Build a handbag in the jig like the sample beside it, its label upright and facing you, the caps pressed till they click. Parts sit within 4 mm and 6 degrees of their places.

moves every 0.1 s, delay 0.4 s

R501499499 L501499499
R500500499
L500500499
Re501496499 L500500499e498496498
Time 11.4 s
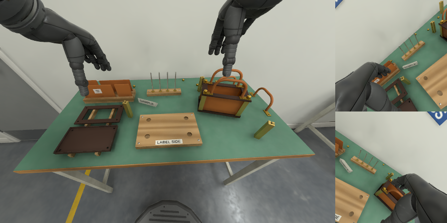C547 R530527318500600500504500600096t515488623i521606624m504606625r487607622l472604602e600505270 L453536315500600500496500400096t515512623i521394624m504394625r487393622l472396602e383519268

R501500499e502493498 Le498493496
Re503490497 Le497490495
Re503491497 Le497491495
Re503488497 L501500500e497488494
Re503487496 Le497487494
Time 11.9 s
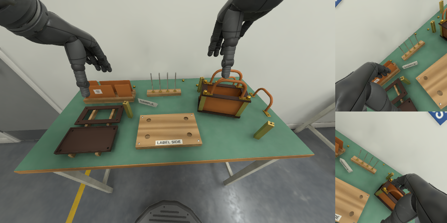C547 R530528319500600500504500600096t515488623i521606624m504606625r487607622l472604602e600506271 L453538316500600500496500400096t515512623i521394624m504394625r487393622l472396602e383520268

Re503485496 Le497485494
Re503485496 Le496485493
Re503484497 Le497484493
Re503484497 Le497484493
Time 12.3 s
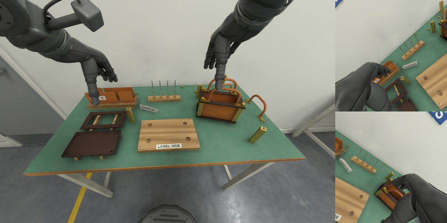C544 R530537324500600500504500600096t515488623i521606624m504606625r487607622l472604602e602510275 L453547321500600500496500400096t515512623i521394624m504394625r487393622l472396602e382524271

Re502484497 Le497484494
Re502485497 Le498484495
Re502485498 Le498485495
Re502485498 L500499498e498484496
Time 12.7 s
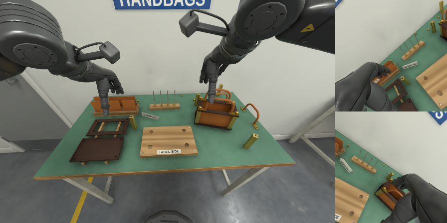C542 R530547329500600500504500600096t515488623i521606624m504606625r487607622l472604602e603515278 L454557326500600500496500400096t515512623i521394624m504394625r487393622l472396602e381529275

R500498499e501484498 L500498498e498483496
Re501485499 Le498485496
Re501488499 Le499488498
Re501490499 Le499490498
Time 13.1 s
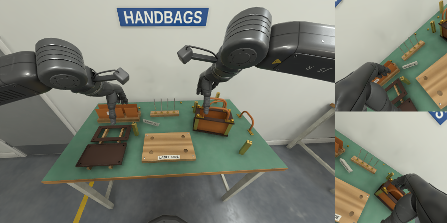C539 R531559335500600500504500600096t515488623i521606624m504606625r487607622l472604602e604519282 L454568332500600500496500400096t515512623i521394624m504394625r487393622l472396602e380533278

R501499498e501493499 Le500492499
Re501494499 L501497499
hold
hold
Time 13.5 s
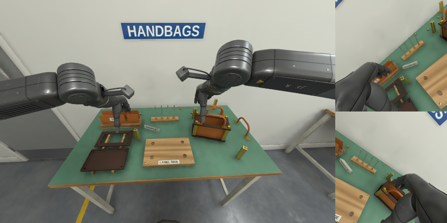C538 R531567338500600500504500600096t515488623i521606624m504606625r487607622l472604602e604522285 L454577335500600500496500400096t515512623i521394624m504394625r487393622l472396602e380536280

hold
R500498499
hold
hold
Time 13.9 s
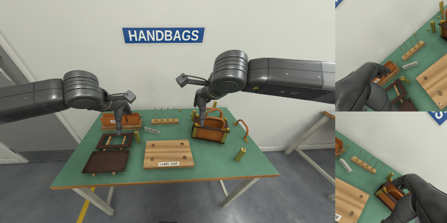C537 R531569338500600500504500600096t515488623i521606624m504606625r487607622l472604602e605523286 L454579336500600500496500400096t515512623i521394624m504394625r487393622l472396602e380537280

hold
Li499500500m500510500r500504501
Li497500500m500534493r500524499l501512505
Li495500500m501554471r501557481l504543504
Li495500500m502547457r502558455l507562480
Lm502524463r503535451l505547456
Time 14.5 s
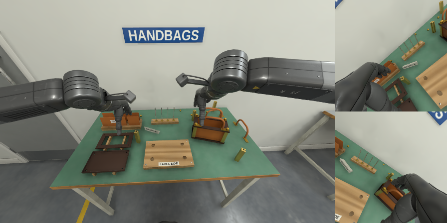C538 R531569338500600500504500600096t515488623i521606624m504606625r487607622l472604602e604523286 L454578335500600500496500400096t515512623i521394624m504394625r487393622l472396602e380536280

Lm501507482r501509467l502519458
Lm500502493l500501480
Lm500500495r500499496l500499493
L500499499r500500498
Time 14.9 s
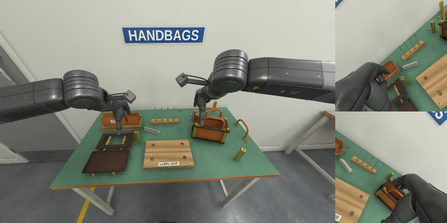C538 R531569338500600500504500600096t515488623i521606624m504606625r487607622l472604602e604523286 L454578335500600500496500400072t515512623i515395624m506455584r490460580l478460583e380536280

Lr500500499l501500498 B501497502
Ll501500499 B502490509
B504481519
B507470529
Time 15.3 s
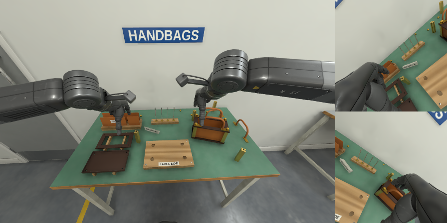C538 R531569338500600500504500600096t515488623i521606624m504606625r487607622l472604602e604523286 L454578335500600500496500400072t515512623i515395624m506456575r490460567l478461561e380536280

B509461537
B512452545
B513446551
B516440557
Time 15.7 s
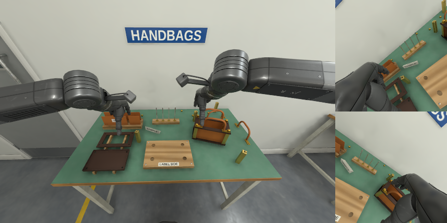C537 R532569338500600500504500600096t515488623i521606624m504606625r487607622l472604602e607523286 L455579336501600500496500400072t515512623i515395624m506456574r490460566l479461560e382536281

B517436562
B518432566
B518432565
B518431566
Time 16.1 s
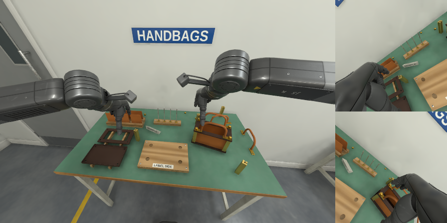C537 R531569339500600500504500600096t515488623i521606624m504606625r487607622l472604602e605523286 L454578336500600500496500400072t515512623i515395624m506456574r490460566l479461560e380536281

B518434564
B516437561
B515441556
B513447551
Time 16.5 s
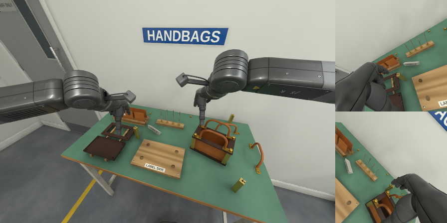C537 R531569339500600500504500600096t515488623i521606624m504606625r487607622l472604602e604523286 L454578336500600500496500400072t515512623i515395624m506456574r490460566l479461560e379537281

B512454543
B509463536
B507472527
B504482518
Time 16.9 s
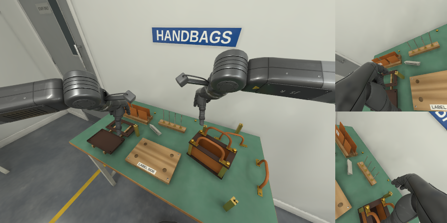C538 R530569338500600500504500600096t515488623i521606624m504606625r487607622l472604602e604523286 L454578335500600500496500400072t515512623i515395624m506456574r490460566l479461560e379537280

hold
hold
hold
hold
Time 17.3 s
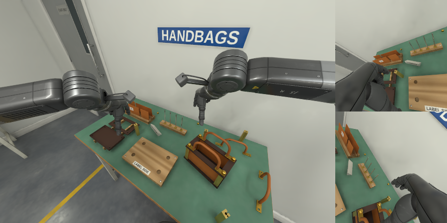C538 R530569338500600500504500600096t515488623i521606624m504606625r487607622l472604602e602523285 L453578335500600500496500400072t515512623i515395624m506456574r490460566l479461560e378537280

hold
hold
hold
hold
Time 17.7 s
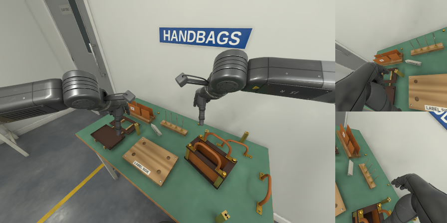C538 R531569338500600500504500600096t515488623i521606624m504606625r487607622l472604602e605523286 L454578335500600500496500400072t515512623i515395624m506456574r490460566l479461560e380537280

hold
hold
hold
hold
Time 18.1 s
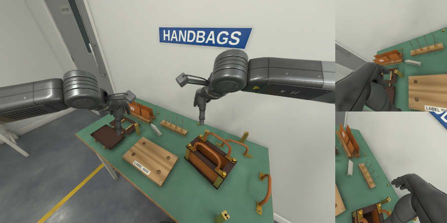C538 R531569338500600500504500600096t515488623i521606624m504606625r487607622l472604602e604523286 L454578335500600500496500400072t515512623i515395624m506456574r490460566l479461560e380536280

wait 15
R511501497501500500500 L506503507500501500500t500498501i500508502
R523502494502500500500 L512508517501502500500t500493502i500513502
R539504491504500500500 L520515530501503500500t500488501i500516497
R549506489505500500500 L525518539502504500500t500487501i500512493
R556507487506500500500 L528521545502505500500i500510486
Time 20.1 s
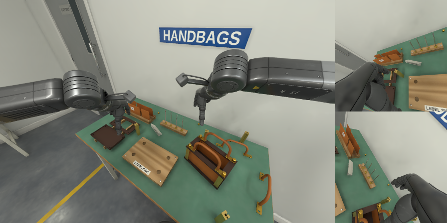C538 R531569338500600500504500600096t515488623i521606624m504606625r487607622l472604602e604523286 L454578335500600500496500400072t515512623i515395624m506456574r490460566l479461560e380537280

R557507487506500500500 L529522546503505500500i501511486e530508530
R556507486506500500500 L529523546503505499500t500499497i501510491e531507528
R555507487505500499500 L528522546503505499500t500495492i502510496
R552506487505500499500 L528522547503506499500t500490484i501509499
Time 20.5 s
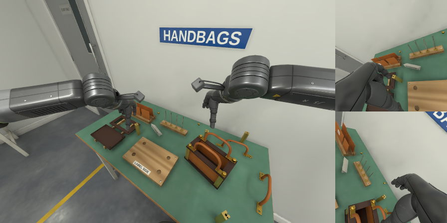C538 R545571336500600505504495600096t515488623i521606624m504606625r487607622l472604602e619530274 L461584348500600501492501400047t515498626i515415620m506456574r490460566l479461560e388539291

R547505488505500499500 L528522548504506499500t501489484
R537504491504500500500 L528523548504505499500t501490489i501505500
R525503494 L527523547503505499500t501490496i501505500
R512500497501500500500 L527522547503505500500t501489499e544516519
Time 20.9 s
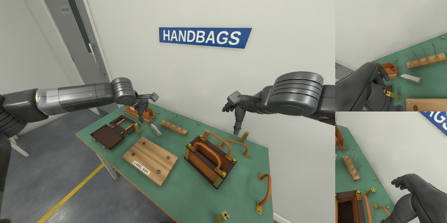C538 R564574332500599512504488599096t515488623i521606624m504606625r487607622l472604602e629538259 L470592363501600503486503401037t516494622i516427608m506456574r490460566l479461560e397541299

R504499498 L526522547503505499500t501490500i500502500e547517517
L525520544503505499500t501497500e548519514
L523518540503504499500t500497498i501507497m500500499r500500499l500500498e549520511
L518513530503503500500t500502500i499500500m500501500r500499500l500500499
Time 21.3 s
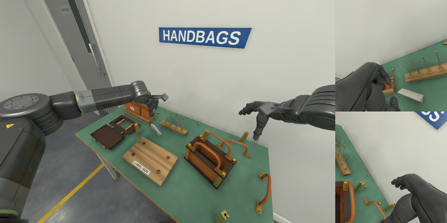C538 R579576329500599517504483598096t515488623i521606624m504606625r487607622l472604602e635547243 L481601382502600506479506402019t517480606i518435608m506456574r490460566l479461560e411548308

L511508520t500498500i499500500m500501500
L504503509i499497501m500500501
L500500503501500499500
hold
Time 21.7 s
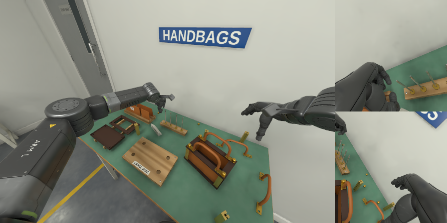C538 R580576328501598517504483598096t515488623i521606624m504606625r487607622l472604602e635548242 L491610399502600508472508404009t518471606i518439607m506456574r490460566l479461560e429555314

Lr500501500
hold
R499499499
hold
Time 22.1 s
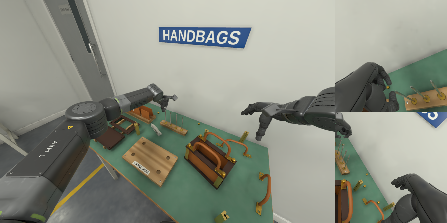C538 R580576328500598517504483598096t515488623i521606624m504606625r487607622l472604602e635548242 L494612404503600509471510405007t518469606i518438607m506457575r490459566l478461559e437558315

R498498498 L499497498
hold
hold
hold
L499499499
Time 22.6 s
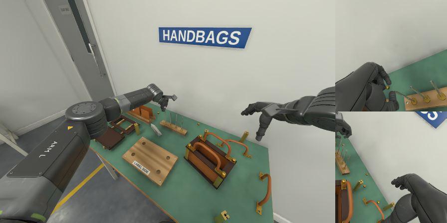C538 R580576328500599517504483598096t515488623i521606624m504606625r487607622l472604602e635548242 L494612404503599510471510405007t518469606i518437607m506457575r490460566l478461559e437558315

hold
L499504499
L499513499500501500500
L499521500
L498523500
L498517500
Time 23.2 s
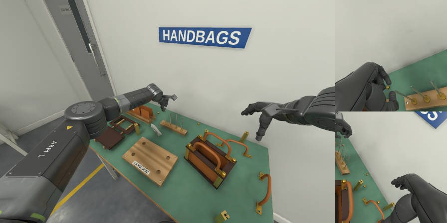C538 R580576328500599517504483598096t515488623i521606624m504606625r487607622l472604602e635548242 L494612404503599510471510405007t518469606i518437607m506457575r490460566l478461559e437558315

L498509499
hold
hold
L499499499t500495500i501505500
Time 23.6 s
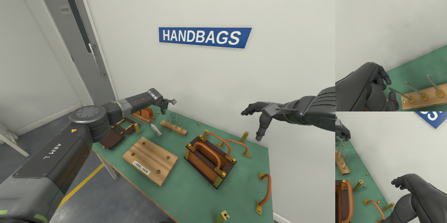C538 R580576328500599517504483598096t515488623i521606624m504606625r487607622l472604602e635548242 L494620404503600509470510405007t518469606i518437607m506457575r490460566l478461559e438562314

hold
Li501505500
Lt500498500i500505500
Li500505500
Lt500498500i500505500
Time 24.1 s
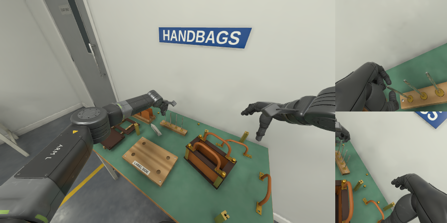C538 R580576328500598517504483598096t515488623i521606624m504606625r487607622l472604602e635548242 L494621404503599510470510405006t518468606i518439608m506457575r490460566l478461559e438563314

Lt500502500i500501500
Lt500499498i500502498m500500498r500499498l501499499
Lm500500497r500500497l501500497
Lt501496499i501503499m500500497r500500497l501500497
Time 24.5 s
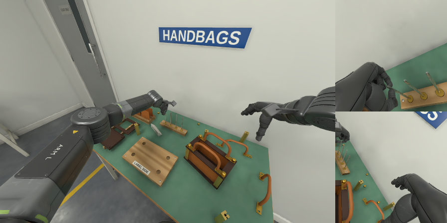C538 R580576328500599517504483598096t515488623i521606624m504606625r487607622l472604602e635548242 L494621404503600510470510405000t517464606i519445608m506457575r490460566l478461559e438563314

Lm500500497r500500497
Lm500500497r500500497l500499498
Lt500497499m500500497
Li500504498m500500497r500499498l500499498
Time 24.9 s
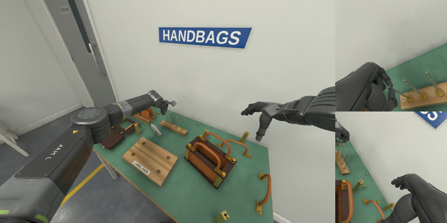C538 R580576328500599517504483598096t515488623i521606624m504606625r487607622l472604602e635548242 L494621404503600510470510405000t517464605i519446607m506457573r490460564l479461558e438563314

L499497499t500496498m500500497r500499498l500499498
L499494499t501495498i501505498m500500497r500499497l500499498
L499488499m500500497l500499498
L498482498m500499498r500499498
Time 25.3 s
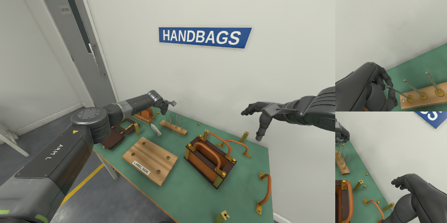C538 R580576328500599517504483598096t515488623i521606624m504606625r487607622l472604602e635548242 L494621404503599510470510405000t518464606i520447608m506456569r490460561l479460555e438563314

L497475496
L495470493m500499498r500499499l500500499e488481500
L491469488e480478498
L486471482i500505497r499499499
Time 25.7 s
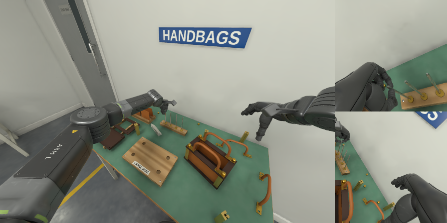C538 R580576328500599517504483598096t515488623i521606624m504606625r487607622l472604602e635548242 L494619404503600509470510405000t518464606i520447608m506456565r490459558l478459552e437562314

L481480475
L477487470
L474496465
L473501462
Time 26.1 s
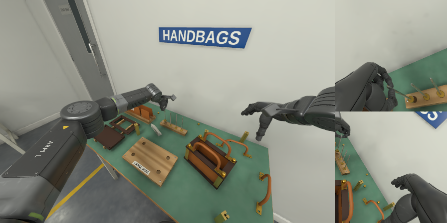C538 R580576328500599517504483598096t515488623i521606624m504606625r487607622l472604602e635548242 L492609402503599510470510405000t518463606i520447608m506455563r490458557l478459551e430554314

L472507460e457497482
L471509460
L471511460
L471512461
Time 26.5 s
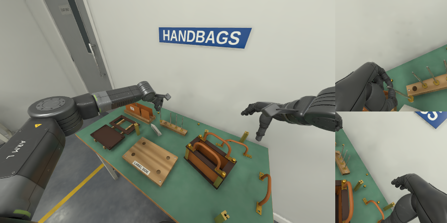C538 R580576328500599517504483598096t515488623i521606624m504606625r487607622l472604602e635548242 L485605392503599510470511405000t518464606i519447608m506455562r489457556l478459551e418551311

L472513462
L474513465
L478514470e475504480
L482515475
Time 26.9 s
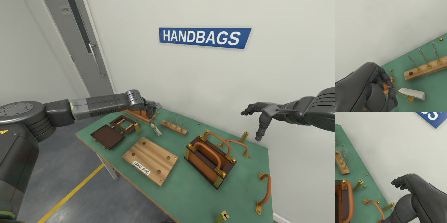C537 R580576328500599517504483598096t515488623i521606624m504606625r487607622l472604602e636548242 L475608378503599510470511405000t518464606i519447608m506455562r489457556l478459551e402551303

L488513483
L491510488
L495507493
R499499499 L497504497
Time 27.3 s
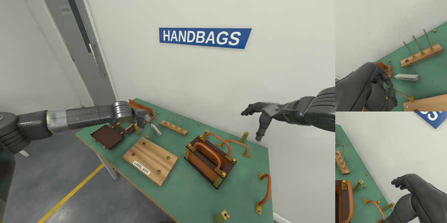C538 R580576328500599517504483598096t515488623i521606624m504606625r487607622l472604602e636548242 L464614363503599510470510405000t518464606i519447608m506455562r489457556l478459551e388554293

L499502499
hold
hold
hold
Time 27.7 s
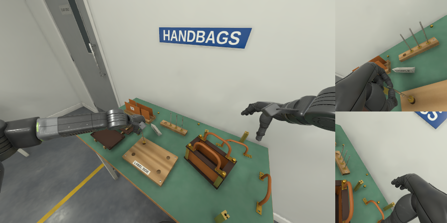C538 R580575328500598517504483598096t515488623i521606624m504606625r487607622l472604602e636548242 L461618359503599510470510405000t518464606i519447608m506455562r489457556l478459551e386556291

hold
hold
hold
L499500500
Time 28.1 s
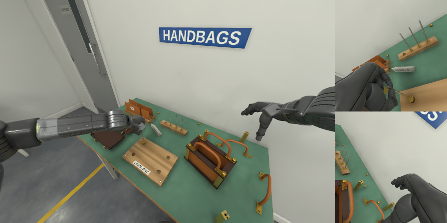C538 R580575328501598517504483598096t515488623i521606624m504606625r487607622l472604602e636548242 L461618359503599510470510405000t518464606i519447608m506455562r489457556l478459551e386556291

hold
L498501500
hold
hold
L499500499
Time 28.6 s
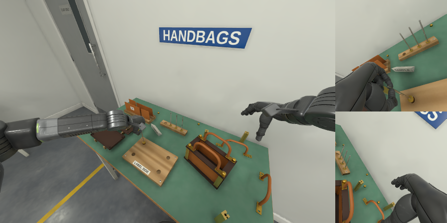C538 R580575328501598517504483598096t515488623i521606624m504606625r487607622l472604602e636548242 L461619359503599510470510405000t518464606i519447608m506455562r489457556l478459551e386556291

L500501499
L500502499
L500502500
L499501500
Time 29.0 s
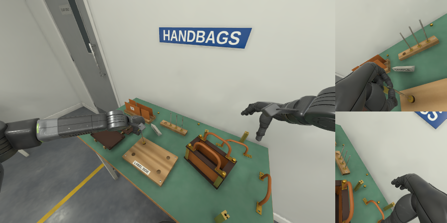C538 R580575328501598517504483598096t515488623i521606624m504606625r487607622l472604602e636548242 L461619359503599510470510405000t518464606i519447608m506455562r489457556l478459551e386556291

hold
hold
L500501499
L500503499t501497499i501504498
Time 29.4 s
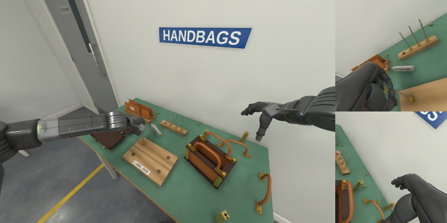C538 R580575328501598517504483598096t515488623i521606624m504606625r487607622l472604602e636548242 L461620359503599510470510405000t518464606i519447608m506455562r489457556l478459551e386557291

L500503499t500499499i500501499
Lt500501500i500499500
Lt500501500i500499500
Lt500502500i500498500
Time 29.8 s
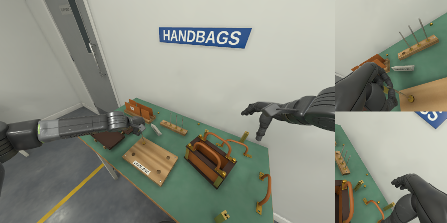C538 R580575328501598517504483598096t515488623i521606624m504606625r487607622l472604602e636548242 L461621359503599510470510405000t518464606i519447608m506455562r489457556l478459551e386557291

Lt500503500i499498500
Lt500506501i499493500m500501502r500501501l500501501
Lt500505500i499492499m500501506r500502504
Lt500501500m500501508r500501503l501502505
Lm500501507r500501507l501501504
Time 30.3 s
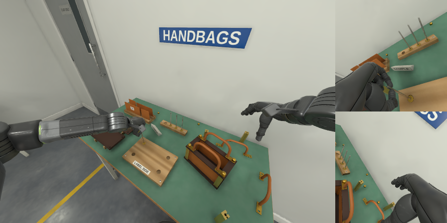C538 R580575328501598517504483598096t515488623i521606624m504606625r487607622l472604602e636548242 L461621359503599510470510405001t518466606i519445608m506455562r489457556l478459551e386557291

Lm500500505
Lr500501505l501501503
Lm500500502r500500502
Ll500500502
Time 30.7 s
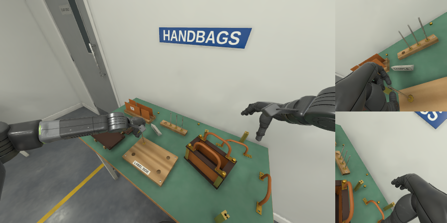C538 R580575328501598517504483598096t515488623i521606624m504606625r487607622l472604602e636548242 L461621359503599510470510405008t518470607i518437607m506457569r490459560l478461554e386558291

Lm500500501l500500501
Ll500500501
Ll501500501
hold
L499492500
L499479500
L505467505
L516463514e513480512
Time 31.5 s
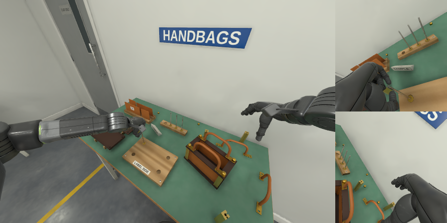C538 R580575328501598517504483598096t515488623i521606624m504606625r487607622l472604602e636548242 L461621359503599510470510405007t518469607i518437607m507457574r490460566l479461559e386558291

L529471526
L540485535
L545499541
L546505542
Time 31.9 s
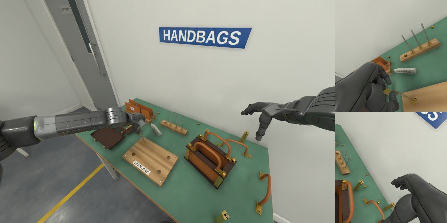C537 R580575328501598517504483598096t515488623i521606624m504606625r487607622l472604602e636548242 L463612361503599510470510405007t518469607i518437607m507457574r490460566l479461559e387553293

L546506542e557505530
L546506541e557505524
L544505540e560507521
L542506538e562511517
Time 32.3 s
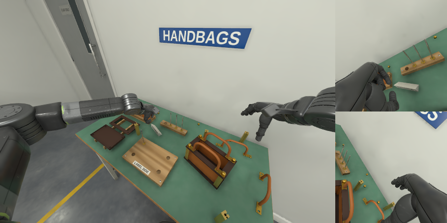C538 R580576328501599517504483598096t515488623i521606624m504606625r487607622l472604602e635548242 L479609376503600509470509405007t518469607i518437607m507457574r490460566l479461559e404552305

L536505532
L526503524
L515501515
L505500507
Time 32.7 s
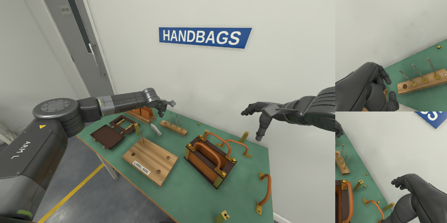C538 R580576328501599517504483598096t515488623i521606624m504606625r487607622l472604602e635547242 L494611389503600509470509405007t518469607i518437607m507457574r490460566l479461559e421553312

L500499502501501500500
hold
hold
L499508499
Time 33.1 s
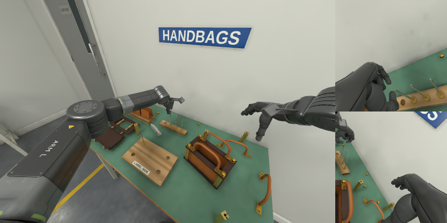C538 R580576328500599517504483598096t515488623i521606624m504606625r487607622l472604602e635547242 L503612398503600509470509405007t518469607i518437607m507457574r490460566l479461559e439557315

L499518499
L499524499
L498521499
L498512500
